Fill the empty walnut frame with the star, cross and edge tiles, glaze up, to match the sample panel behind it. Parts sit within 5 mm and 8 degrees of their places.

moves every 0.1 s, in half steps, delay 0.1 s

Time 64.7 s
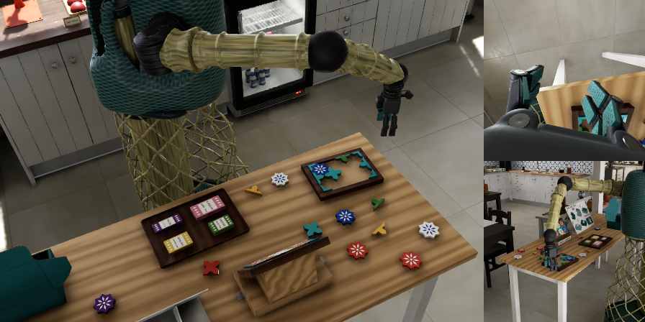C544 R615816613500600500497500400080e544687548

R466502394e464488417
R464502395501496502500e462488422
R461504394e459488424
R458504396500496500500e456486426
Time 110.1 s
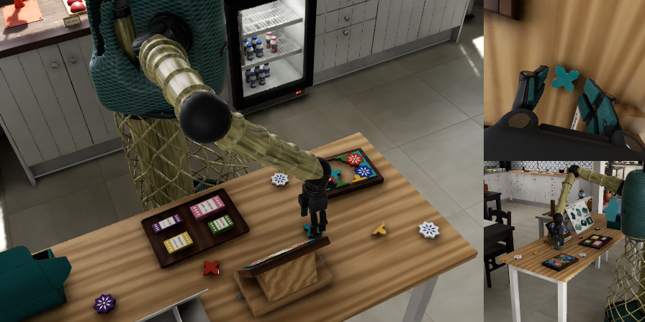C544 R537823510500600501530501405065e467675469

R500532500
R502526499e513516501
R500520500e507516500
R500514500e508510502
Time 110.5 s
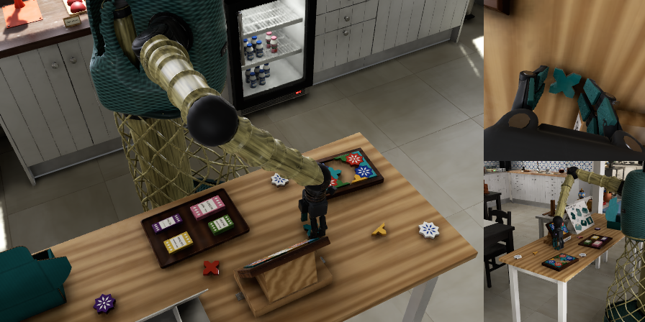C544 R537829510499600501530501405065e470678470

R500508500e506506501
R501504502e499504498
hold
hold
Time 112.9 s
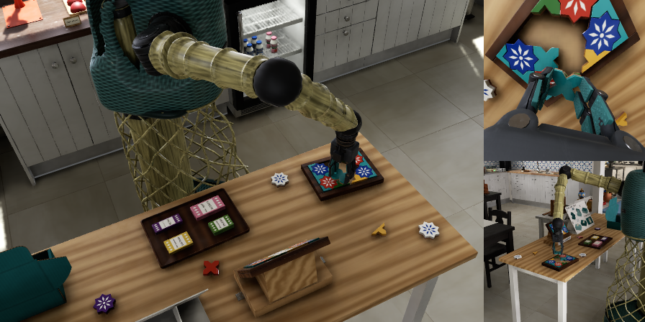C544 R567818560499600500579500439048e509673496

R539502561502480499500e543516541
R533506552499482498500e537514536
R526512541499486498500
R518516531502490499500
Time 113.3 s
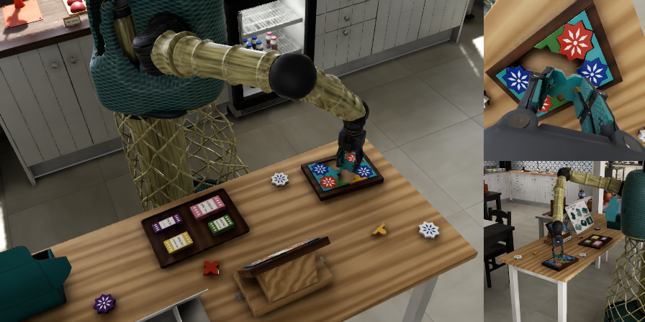C544 R575819573500600499587500451048e518676506

R513516520502492499500
R506516510
R502514503
R501508502
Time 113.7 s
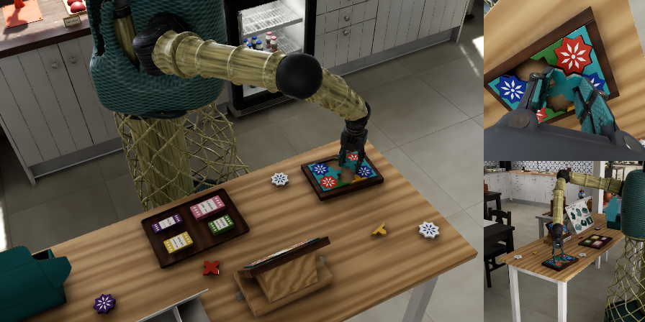C544 R577823576500600500590500456048e523679510

R500502500
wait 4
R500500500
R501502502
R501508502
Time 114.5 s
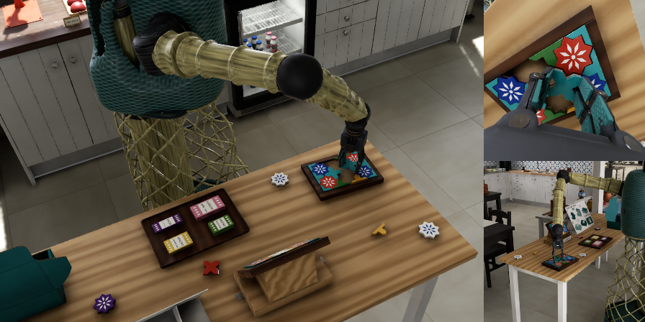C544 R577823576500600500590500455048e523680510

R500512500
R500510500
R502506499
hold
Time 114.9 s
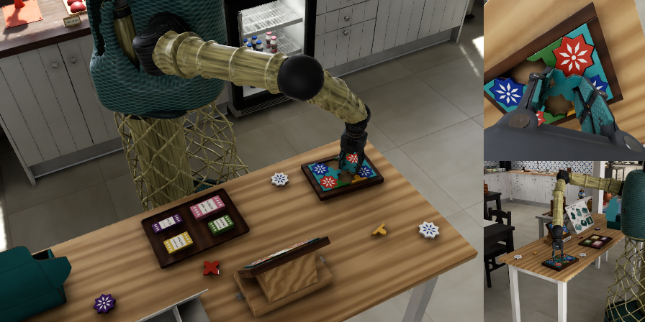C544 R577826576500600500589500455048e524681511

hold
hold
R501500502500498500510
R501500502500498500508
hold
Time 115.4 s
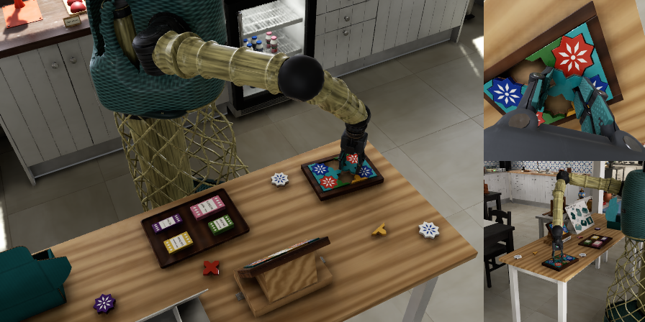C544 R578826576500600500590500456048e524681511

hold
hold
hold
R502478496500502500500e490488492
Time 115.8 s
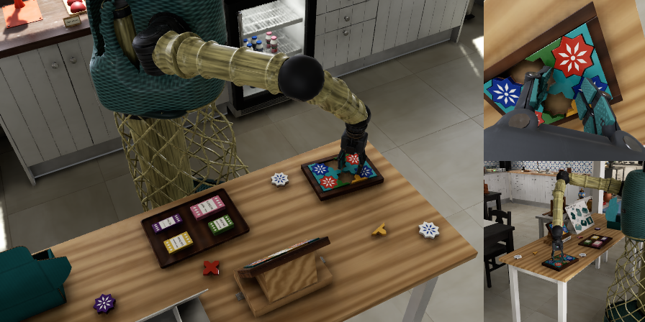C544 R578826576500600500590500456056e524682511

R509460487500506500524e483480485
R529460460500510500500e479486478
R548476434500514500500e478500473
R560492419500516500500e480514472
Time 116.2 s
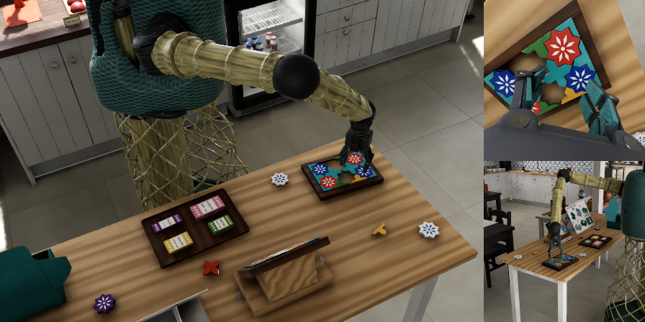C544 R582819570500600500587500451078e521679508

R564502414500518500500e485522476
R564506414500518500500e492528484
R564506414500518500500e493530485
R564506414499518498500e499532491
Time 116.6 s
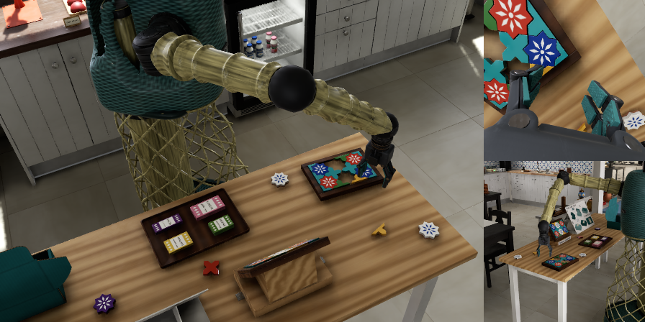C544 R596820552499600500580501440080e518683503

R564508414499518498500e501534494
R566506413499518498500e507536500
R564506414499516498500e509538504
R564504414499516498500e511540507
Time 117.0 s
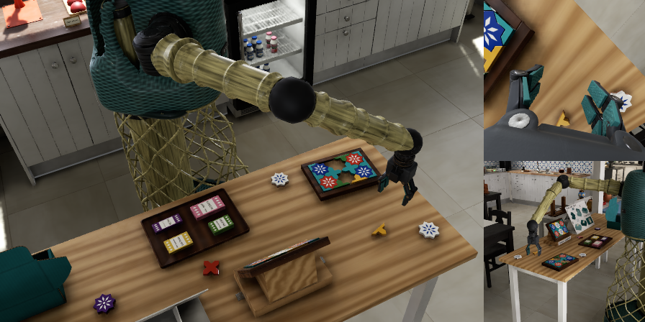C544 R610821533499600501571501430080e518691502

R562506418499516498500e515542512
R557504426499516498500
R550506433497514499500
R543504444497512499500
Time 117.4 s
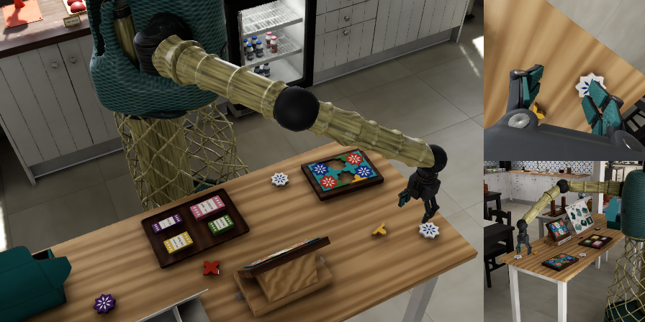C544 R623823516499600501563501422080e521700504

R536502456499510498500
R529500467498506497500e512530511
R520502475499504498500
R512502485
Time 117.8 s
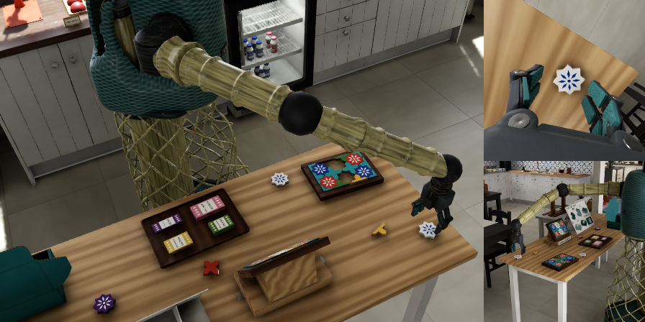C544 R630823507499600501558501418080e524707508

R506500491
R503500498497500499500
hold
hold
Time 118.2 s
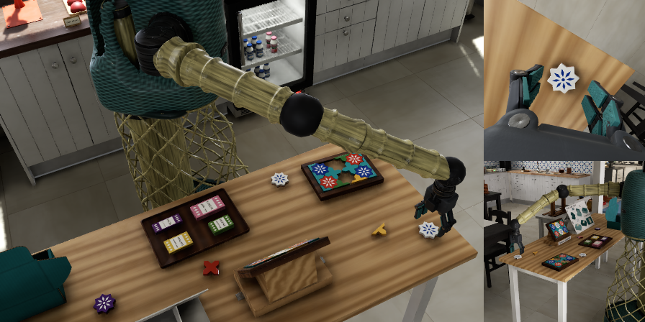C544 R632823505500600500557500418080e525709509

hold
R499512503
R499526503
R499532503
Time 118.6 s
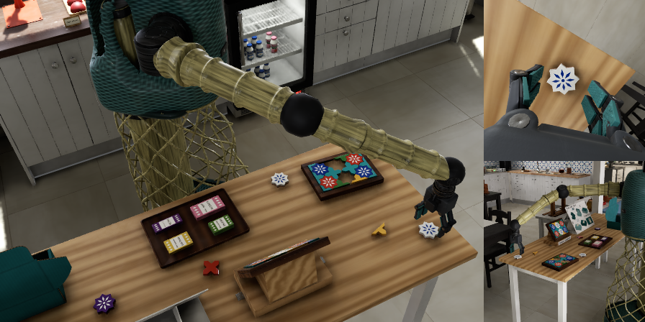C544 R631825505500600500557500418080e525710510

R501528502500502500500
R500520500
R498514501
R501508502
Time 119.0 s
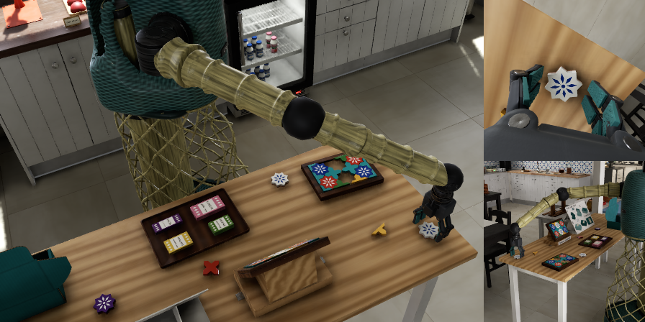C544 R631831505499600500556500417080e526714512

R501506502
hold
hold
R498498501500500500472
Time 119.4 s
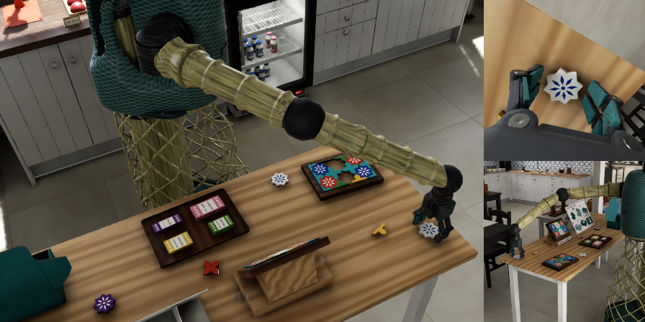C544 R632832506499600500556500417080e526715512

hold
hold
hold
hold
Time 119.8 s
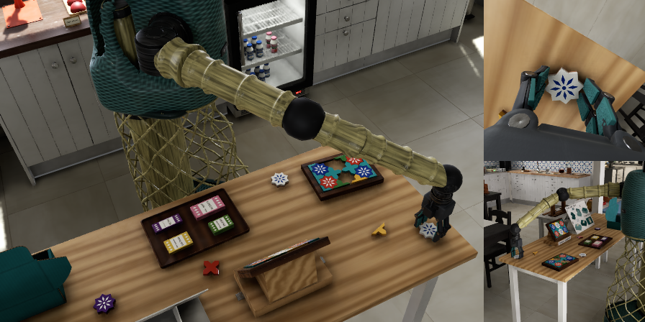C544 R631832506500600500556500417062e526715512

hold
R499476503
R494452506500498500500
R477434524
R453436546500496500500e468420457
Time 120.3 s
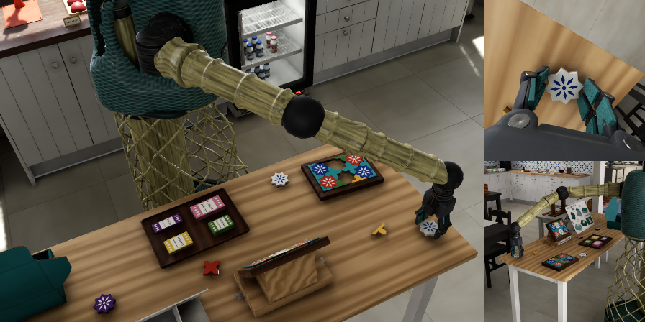C544 R631827506500600500557500418062e525711510

R437454566e462428455
R427478575501496502500
R423494580502496503500
R424496582501496502500e477452482
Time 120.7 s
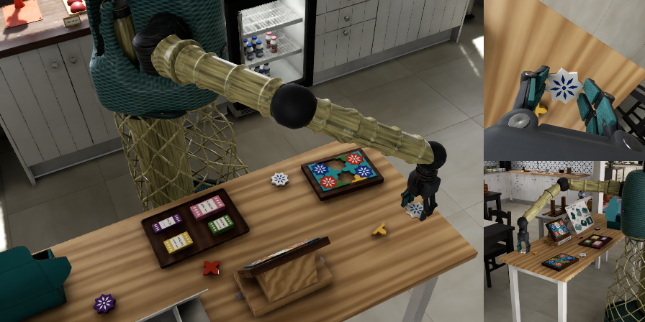C544 R619818518501600499559499419062e518695502

R422500583501496502500e479460485
R420500584501496502500e486462492
R421500581502496503500e493464500
R424500582501496502500e495464503
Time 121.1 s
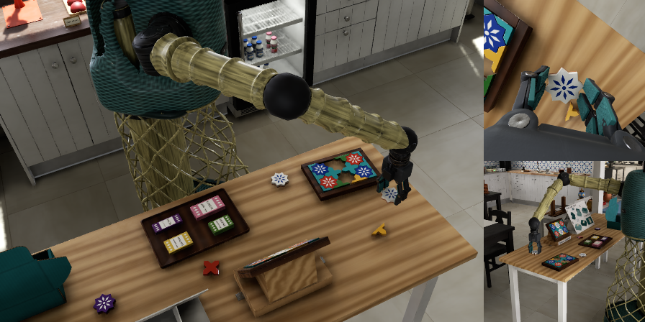C544 R602818535501600499561499421062e514685499

R428500577501496502500e500470507
R432500572501496502500e501472509
R439502565e505480511
R445504556499498503500e508486512
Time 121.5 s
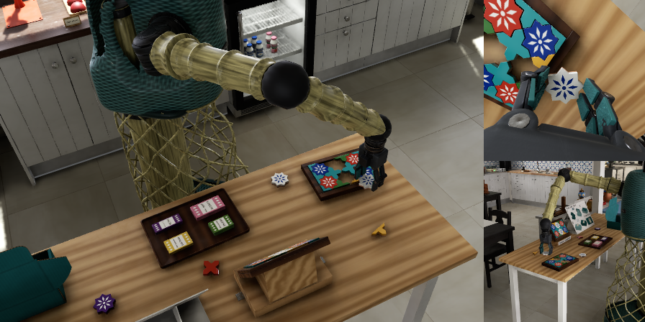C544 R587817551501600500564499423062e514677500

R455506548501498502500
R462508541501498502500
R468514532500498500500
R477516527500498500500
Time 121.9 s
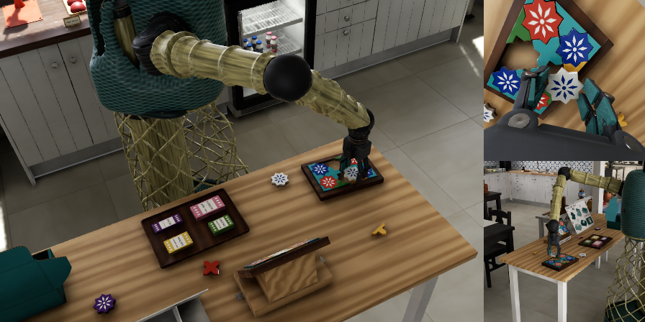C544 R576819562500600500565500424062e515674503

R486518516
R494516506e507516503
R497512502e501512497
R498508501
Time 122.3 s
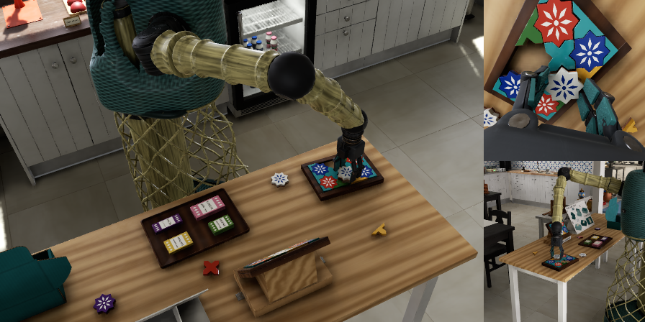C544 R573823565500600500565500424062e517676505

hold
hold
hold
R500502500500498500500
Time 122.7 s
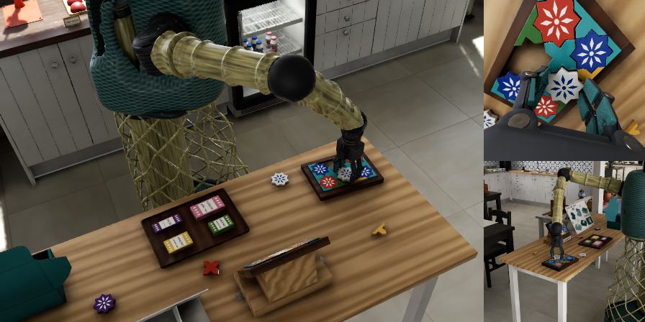C544 R573824565500600500565500424062e518677505

R500506500
R501510502
R501512502
R500510500
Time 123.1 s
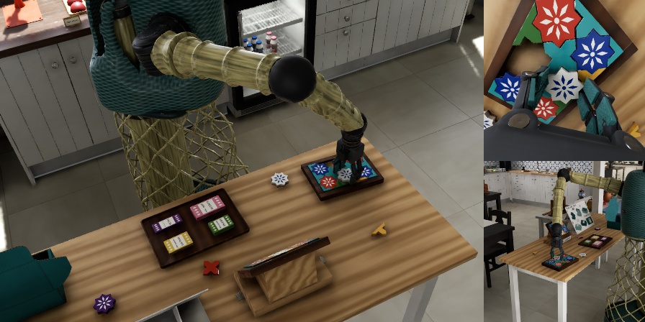C544 R573825565500600500566500425062e518678505

R500506500
hold
hold
R500504500500500500510
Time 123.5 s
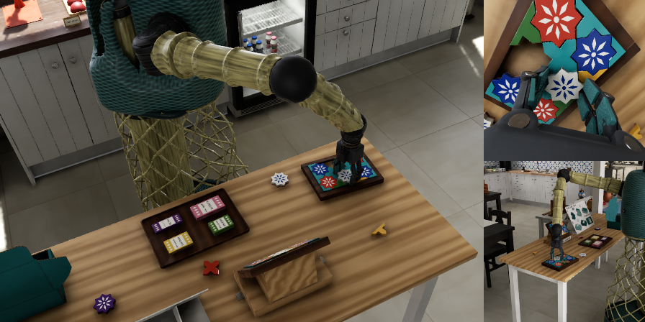C544 R573826565500600500566500425062e519678506

R500504500500500500508
hold
hold
R500500500
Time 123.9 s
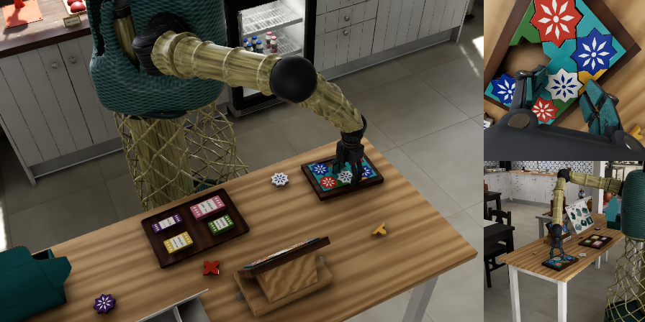C544 R573827565500600500566500425071e519678506

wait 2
R501480497
R504460488500500500478e480478484
R516458459e470486472
R526472429e465498463
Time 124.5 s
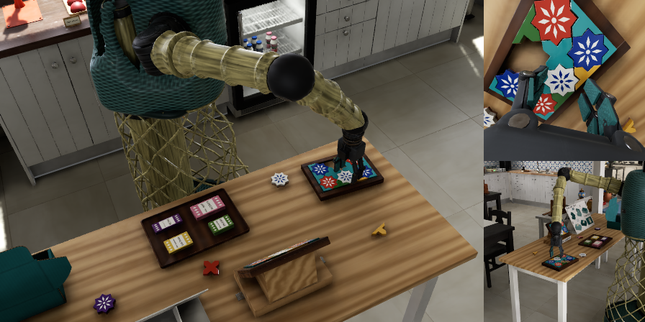C544 R573821563500600500566500425057e517676504

R533488410e463508460
R537500405e466518462
R536506404500498500500e472524468
R536506404e475522471
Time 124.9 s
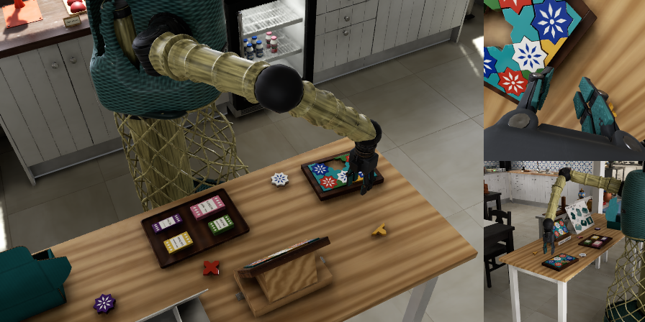C544 R581820544500600500566500425049e509677496

R534508405e479526475
R535508406e482526479
R534506415e487528482
R529506427e489526486
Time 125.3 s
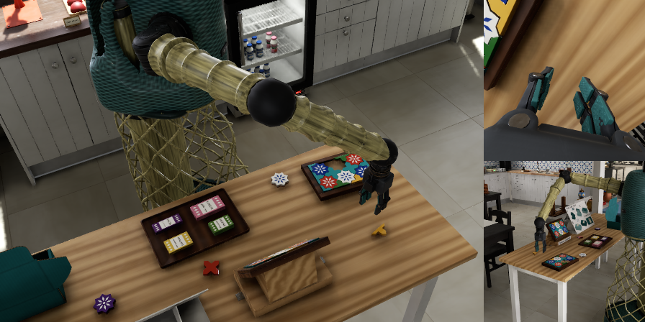C544 R589821523500600500567501426049e505683490

R522504438
R518502450
R515502464
R512500474
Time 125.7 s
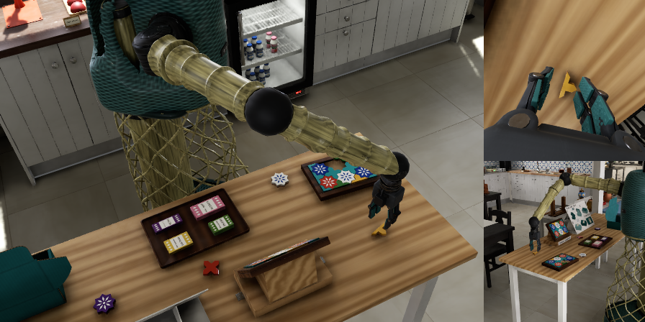C544 R594822511500600500567501425049e503688488

R506500484
R504500491
R502500496
hold
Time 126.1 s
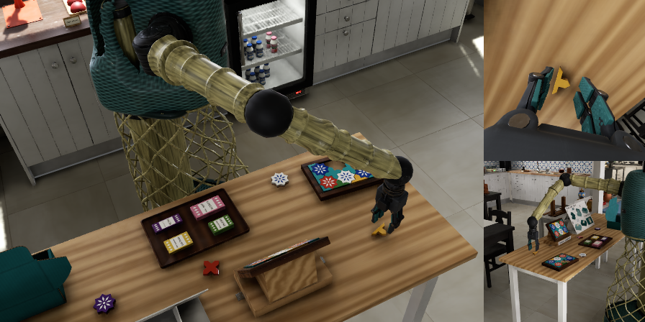C544 R595823507500600500567500425049e503689487

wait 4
R498498501
hold
hold
R501498502
hold
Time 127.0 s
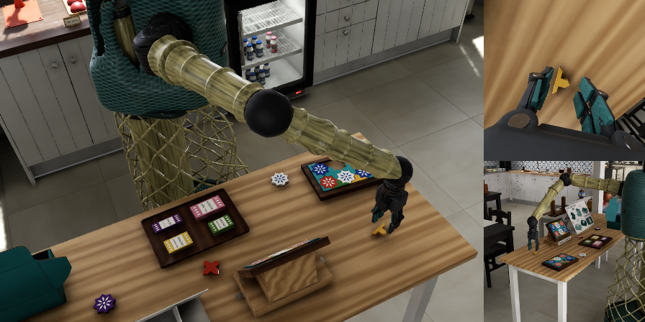C544 R595822507500600500567500425049e503689487

R501500502
R500512500
R500526500
R499532503
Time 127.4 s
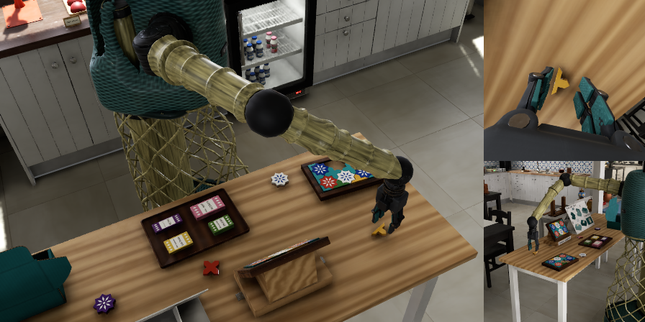C544 R595823507500600500567500425049e503690488

R499528503e507520503
R500520500e502520499
R500514500
R500508500
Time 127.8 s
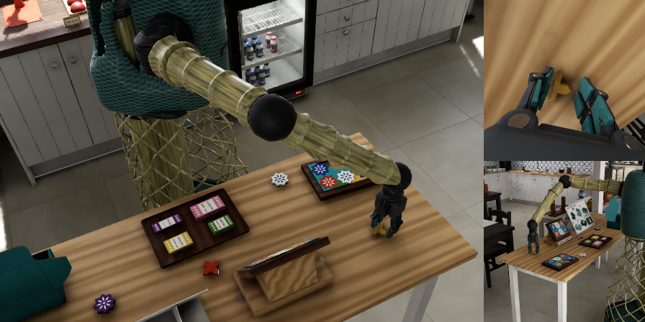C544 R595830507500600500567500425049e505694488

R500504500
R500502500
R498500501500500500472
hold
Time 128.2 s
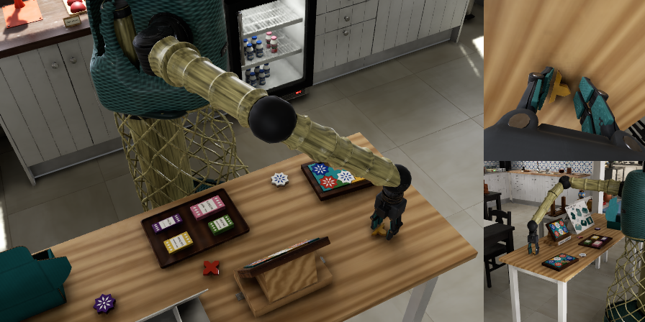C544 R595831507500600500567500425049e505695488

hold
R501498502
hold
hold
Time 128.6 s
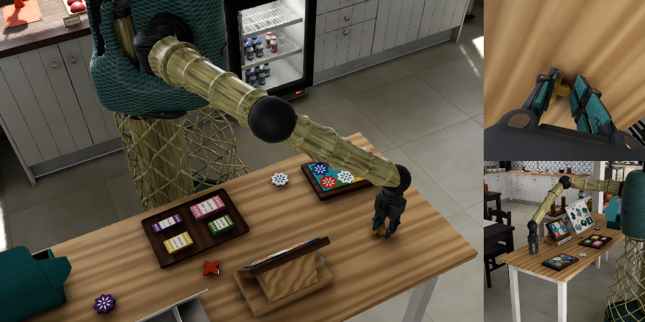C544 R595831507500600500567500425033e505695488

hold
R499476503
R496454509500502500500
R485438533500508500500
R470440561500512500500e490446499
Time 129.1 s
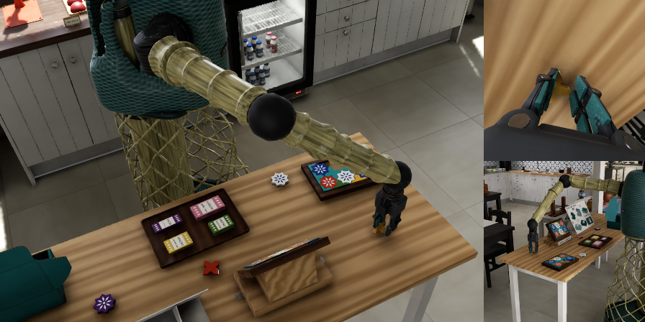C544 R595826508500600500566500425033e504691488

R463458583498514501500e497450507
R457482596499514503500e511460517
R456496602501514502500e516468521
R454498603501514502500e521470525
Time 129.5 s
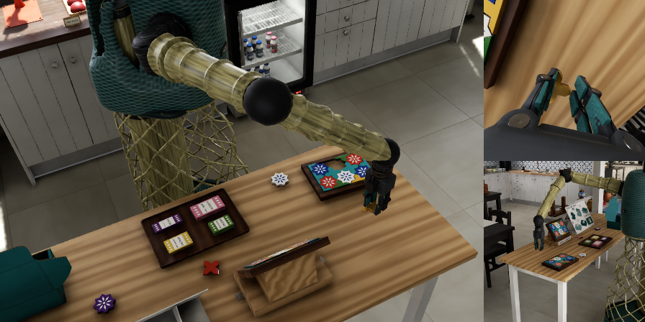C544 R588817524500600499559499419033e503680489

R454500603501514502500e525474529
R456498602501514502500e529474534
R454502603501514502500e531476537
R454500600501514502500e533478541
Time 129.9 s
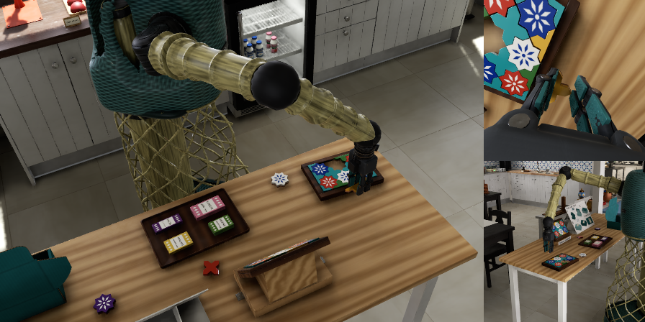C544 R578817545500600500550500413033e508674496

R458498595500514500500e533480541
R460500587500512500500
R465502579501510502500
R468502570501510502500e527492535
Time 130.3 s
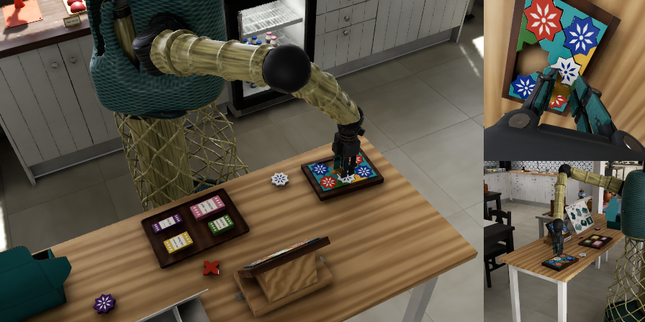C544 R568817566500600499541499409033e516669505

R474504559500510500500e523498528
R477506553500508500500
R482510542500506500500
R485514533
